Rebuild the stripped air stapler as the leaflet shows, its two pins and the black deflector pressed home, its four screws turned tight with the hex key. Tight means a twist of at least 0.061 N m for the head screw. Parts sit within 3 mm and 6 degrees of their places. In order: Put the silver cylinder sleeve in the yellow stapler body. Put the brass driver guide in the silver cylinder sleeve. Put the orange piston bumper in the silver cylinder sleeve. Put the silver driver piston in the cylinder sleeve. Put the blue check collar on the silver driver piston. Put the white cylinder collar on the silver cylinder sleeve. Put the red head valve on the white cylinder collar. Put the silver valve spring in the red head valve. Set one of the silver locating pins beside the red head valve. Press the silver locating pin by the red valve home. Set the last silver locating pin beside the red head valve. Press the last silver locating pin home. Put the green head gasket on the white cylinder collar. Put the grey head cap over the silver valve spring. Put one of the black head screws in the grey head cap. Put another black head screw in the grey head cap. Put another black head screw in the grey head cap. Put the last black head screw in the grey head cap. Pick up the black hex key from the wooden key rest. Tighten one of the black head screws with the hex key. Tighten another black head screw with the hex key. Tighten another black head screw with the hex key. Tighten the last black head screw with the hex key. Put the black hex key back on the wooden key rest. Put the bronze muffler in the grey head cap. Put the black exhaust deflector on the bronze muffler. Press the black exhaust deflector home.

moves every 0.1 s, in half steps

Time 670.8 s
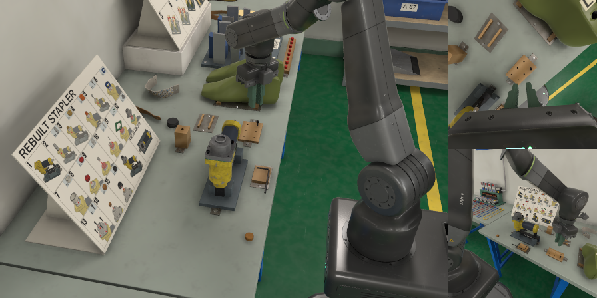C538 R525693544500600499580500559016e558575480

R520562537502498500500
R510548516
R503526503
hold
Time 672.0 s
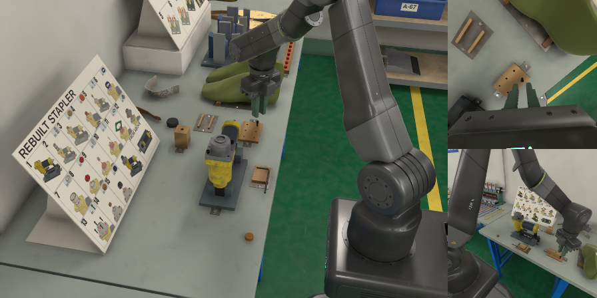C538 R527704549500600500580500560016e554580488

R502498498
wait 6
R502516498
R502532498
R502536500
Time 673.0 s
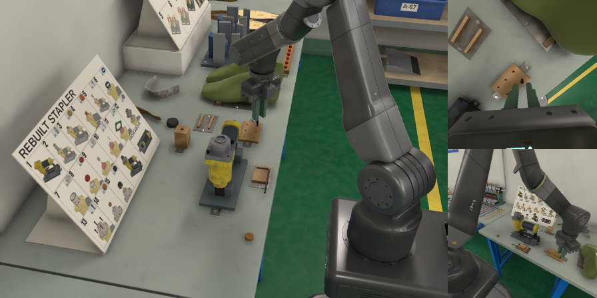C538 R528708549500600500580500560016e553582490

R500528500
R502516498
hold
hold
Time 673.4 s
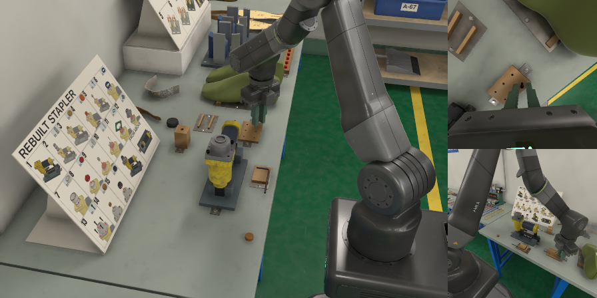C538 R528712549500600500580500560016e551584492

R502498498500500500484
hold
hold
hold
hold
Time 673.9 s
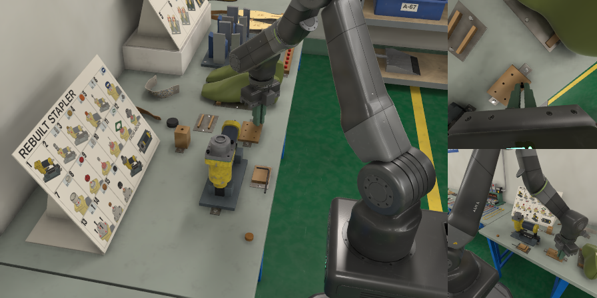C538 R528712549500600500580500560007e551584492

hold
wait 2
R500478498
R502458498
R514456491
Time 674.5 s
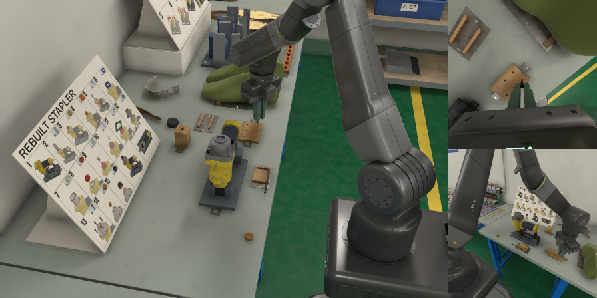C538 R528707549500600500580500560007e553582490

R527462482
R535456462
R538446440
R528440422500502500500
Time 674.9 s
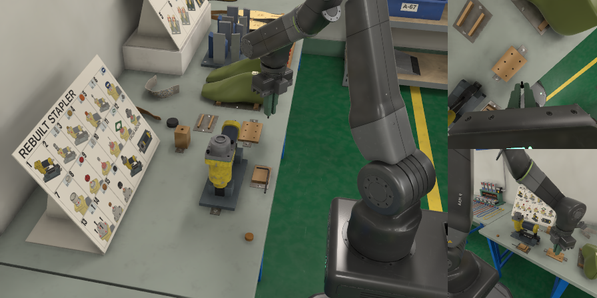C538 R535696539500600500580500560007e561574480

R516442413
R505446409
R496448407498502500500
R488450406498504500500
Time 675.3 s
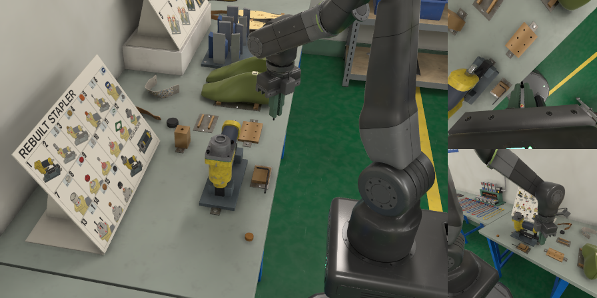C538 R536684519500600501581500559007e572566461

R483452405
R480454406498502500500
R476456407498504500500
R469458406
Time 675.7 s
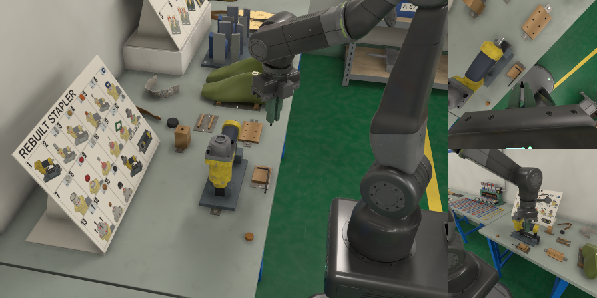C538 R531674498500600500583500557007e584563446

R463462408500502500500
R458464409498502500500
R452468410498502500500
R442474414498502500500
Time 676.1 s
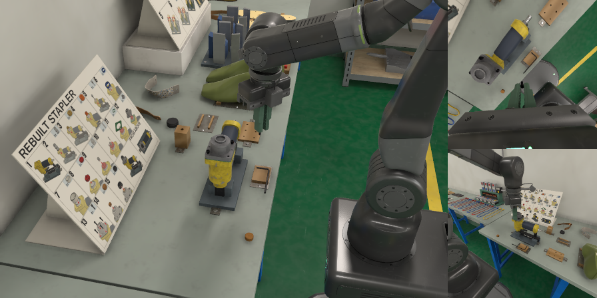C538 R522666478500600501583499555007e592562440

R433482420498502500500
R428496440498502500500
R428510462
R447520483
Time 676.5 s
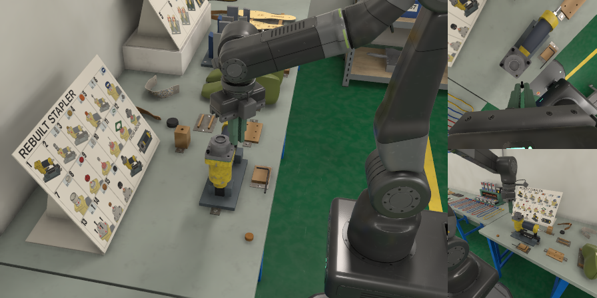C538 R507667467500600500584500554007e585563442

R472522496
R490514500
hold
hold
hold
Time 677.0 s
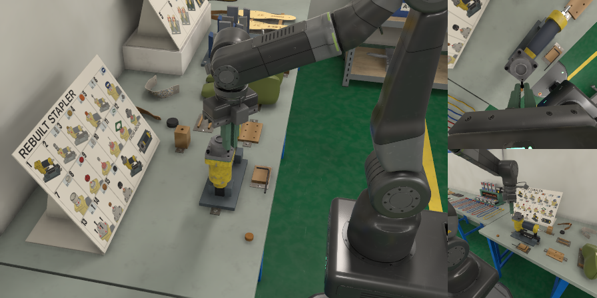C538 R505669467500600500584500554007e580563442

hold
hold
R500500502
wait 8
R502504500502500498500
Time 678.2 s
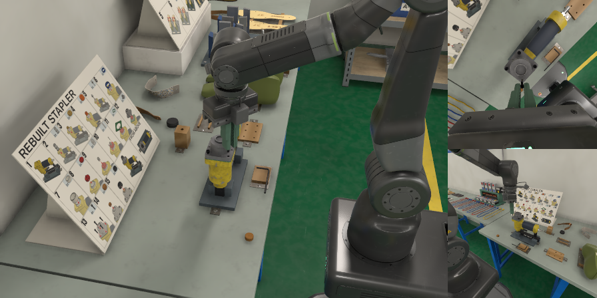C538 R505669467500600500584500554007e580563442

R502510500503500495500
R500512500
R500514500
R500514500
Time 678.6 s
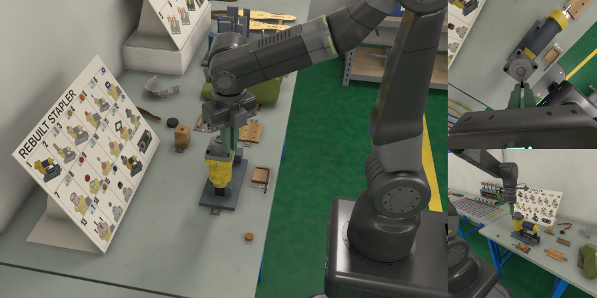C538 R505672467502600501584498554007e577563442

R500514500
R500514500
R500514500
hold
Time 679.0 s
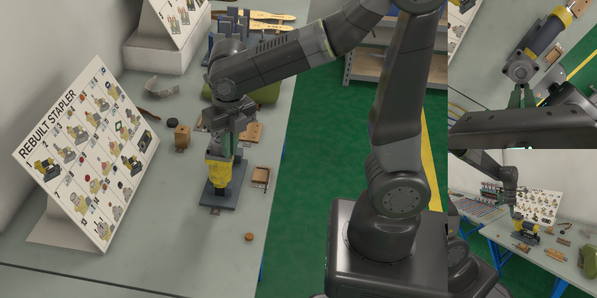C538 R504675467502600501584498554007e575564443

R502502500
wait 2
R500500500500500500510
R500500500500500500509
hold
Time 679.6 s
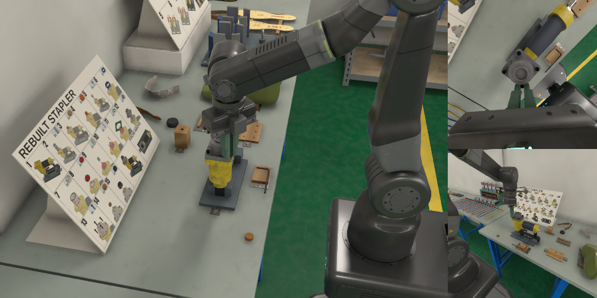C538 R504676467502600501584498554007e575564443

hold
hold
hold
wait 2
R508486498500502500500
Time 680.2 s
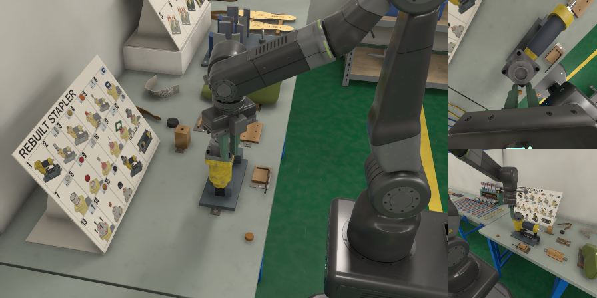C538 R504676467502600501584498554016e575564443

R518474498498504498500
R545474500489510496500
R571484505480516494503
R588500518474524491500
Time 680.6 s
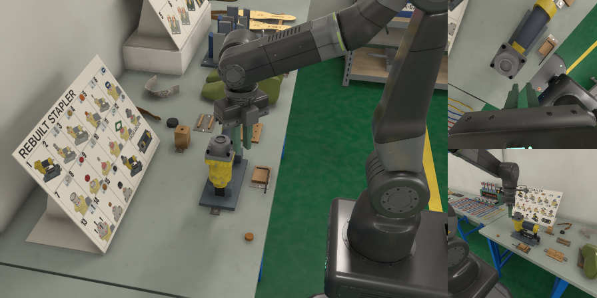C538 R514671468504600493588500548016e584563442

R591518533466530487500
R583534543462536484500
R572544550458538485500
R559554555455538489500
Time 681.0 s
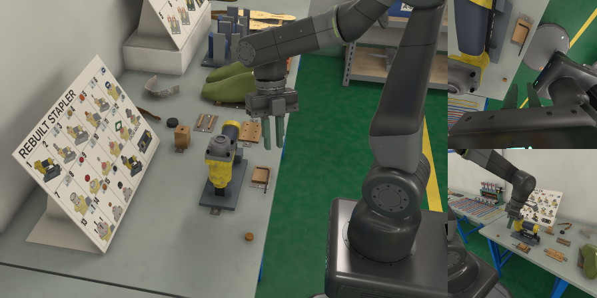C538 R532677476508593463597501523019e579563448

R547560557455538491500
R533568558456538495500
R519572557459536499500
R492570549465530499500
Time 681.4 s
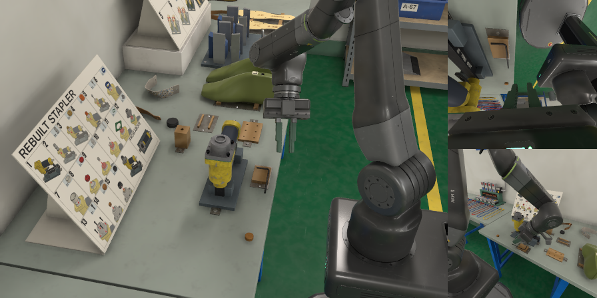C538 R540692489496574433600501494019e563573477

R469566535472526502500
R458548515480518502500
R459528501488512503500
R474510495
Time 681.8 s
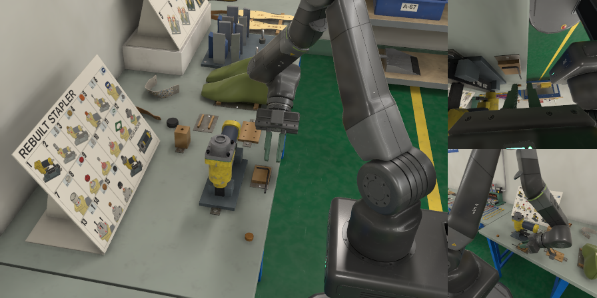C538 R532703494484562423598500480019e554585495

R491502498
hold
R502498498500500500500
hold
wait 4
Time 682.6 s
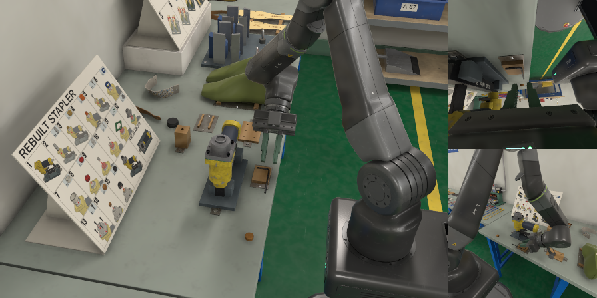C538 R530703494483562423598500479019e554585496

R500510484500498500500
R498520470
R497524466500498500500
R497522466500496500500
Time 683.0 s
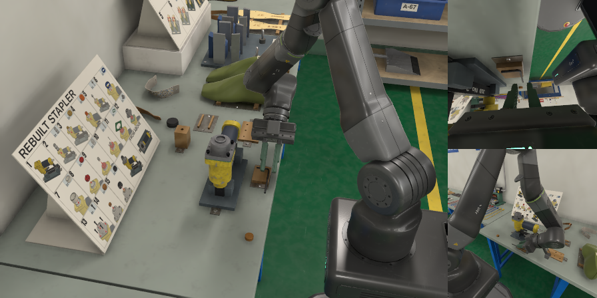C538 R530708488485561422598500481019e551586496

R496522470
R496520472
R498516474
R497514478
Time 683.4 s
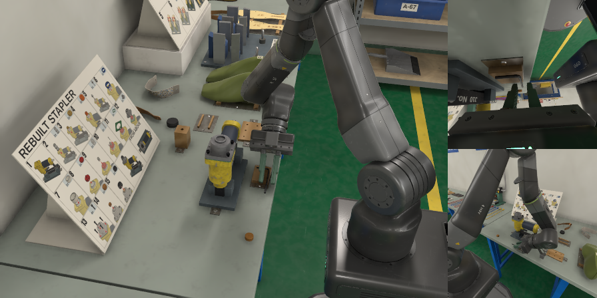C538 R529712482486561422598500482019e547588496

R499508486
hold
hold
R500500500500500500481
hold
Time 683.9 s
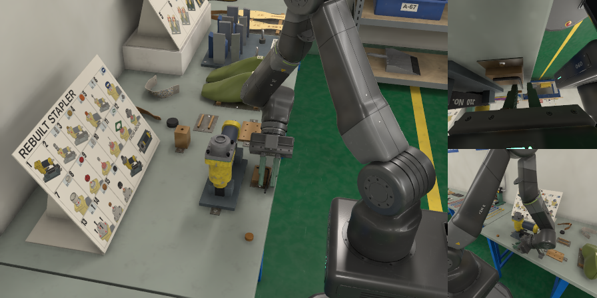C538 R529713482486561422598500482019e546589496

R502498498
hold
hold
hold
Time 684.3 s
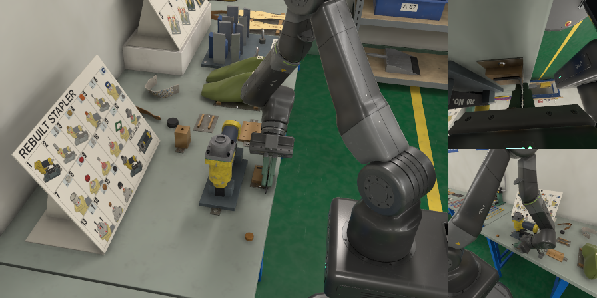C538 R529713481486561422598500482003e546589496

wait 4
R499500496
hold
hold
R502500498
hold
R502498498
R507484496504496499500
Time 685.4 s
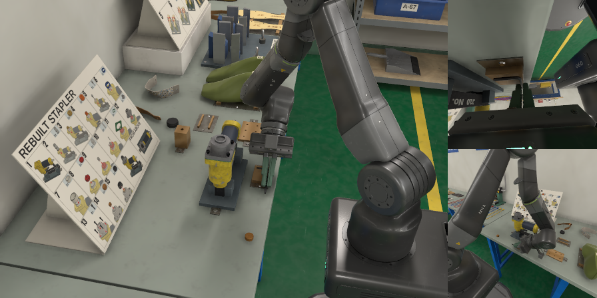C538 R529713481486561422598500481003e546589496

R516466497508490500500
R531450493518474500500
R545442492528458498500
R543438493537446500500
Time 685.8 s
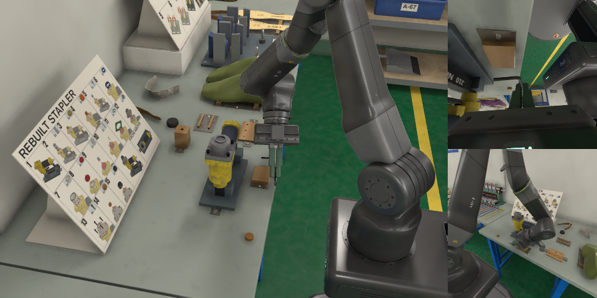C538 R535703481500571430600501500003e553578482

R536438494540440506500
R526440496539440510500
R516444500537440512500
R507446503535440519500
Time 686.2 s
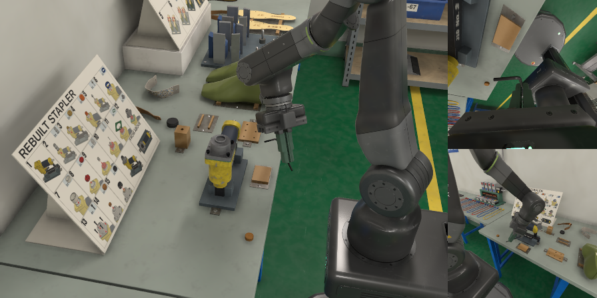C538 R541690480520589460589500545003e567566457

R500446502534440523500
R494446501530442526500
R486448501527442529500
R480448502523442532500
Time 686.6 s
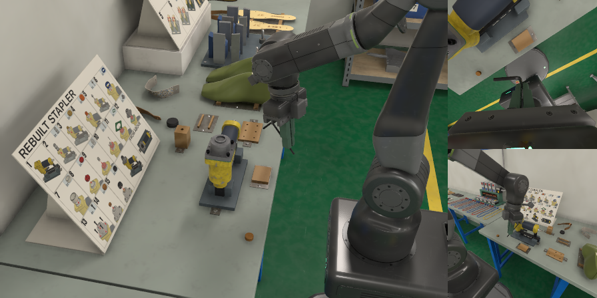C538 R539678481512599490560500580003e589562442

R475448499520440535500
R469450499514440538500
R462450496510442539500
R456452495507444540500
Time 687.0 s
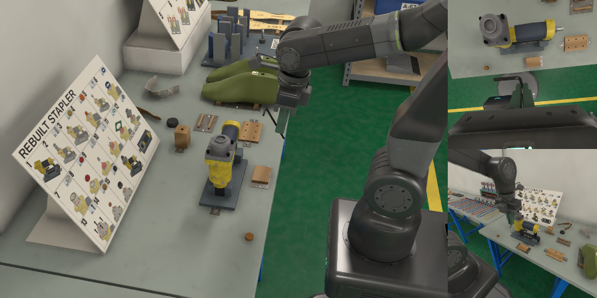C538 R534668481489599502523501597003e608564434

R450458495502444538500
R444468496499446535500
R440476497495450534500
R440492497492454530500
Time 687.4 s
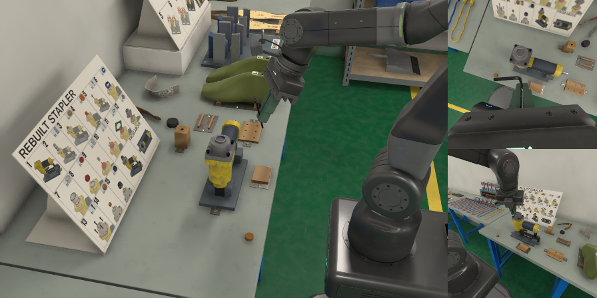C538 R521659479459591490477500597003e608564431

R438506499490456529500
R441520501489458527500
R449530503491464523500
R469532501495478513500
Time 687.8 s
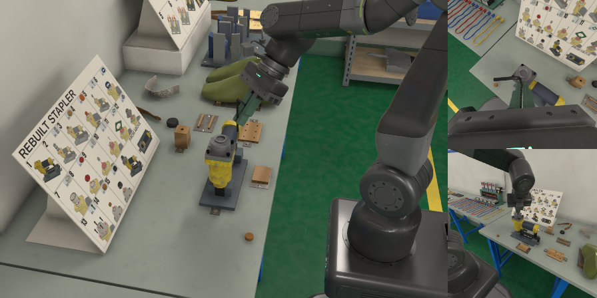C538 R508663479449580469448500586003e591562441

R489530498497492505500
R500518498
R502506500
hold
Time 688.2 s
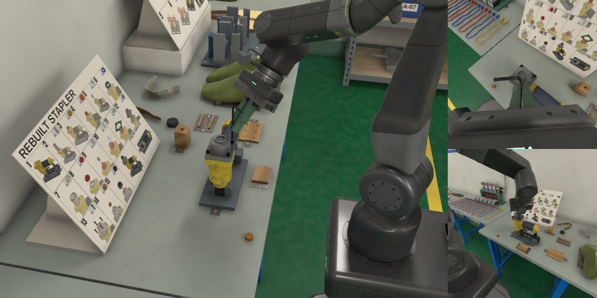C538 R507667479448579466445500584003e586563445

hold
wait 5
R500504500
R500508500
R500508500
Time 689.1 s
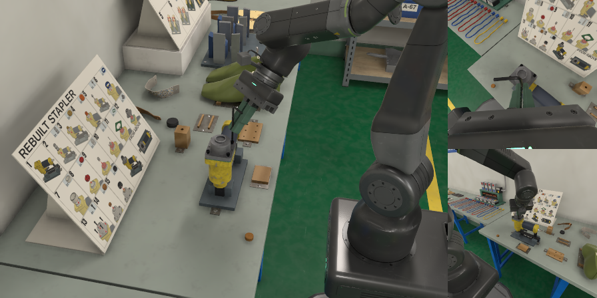C538 R507668480448579466445500584003e586563445

R500506500
R500506500
R500508500
hold
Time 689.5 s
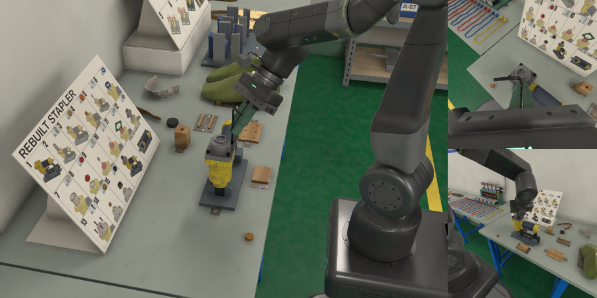C538 R507669480448578466446500584003e585563446

hold
R500498498
R500492498
R502492500
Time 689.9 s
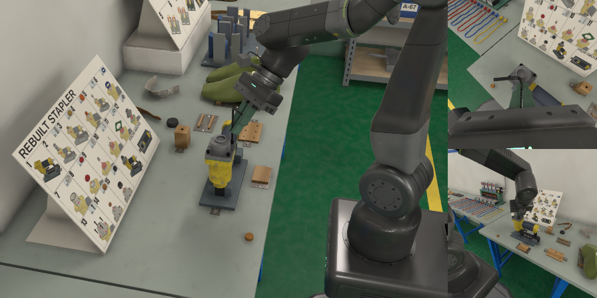C538 R506668480448579466446500584003e585563445

R502498500
R500504500
R500506500
R500506500
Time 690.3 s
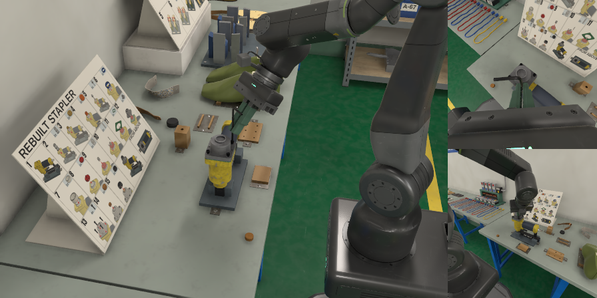C538 R507669480448579466446500584003e585563445

R500506498
hold
hold
R500500498
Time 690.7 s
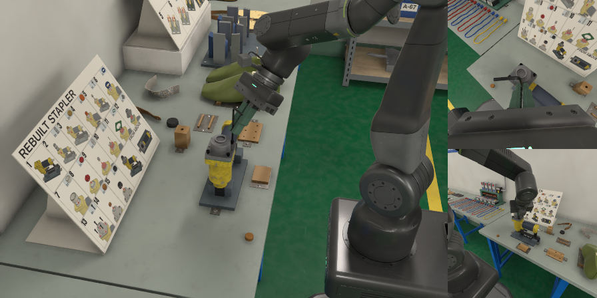C538 R507669480448578466446500584003e585563446

R500494498
R500492498
R500496498
R500504498
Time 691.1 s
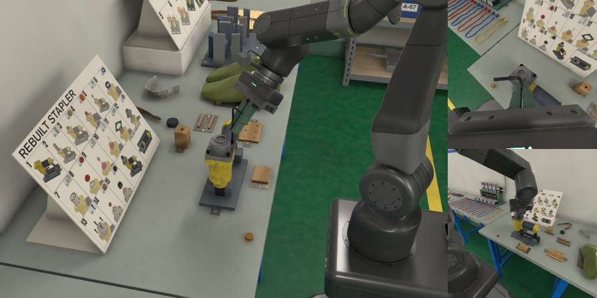C538 R507668480448579466445500584003e586563445

R500506500
R500506500
R500506500
R500506498
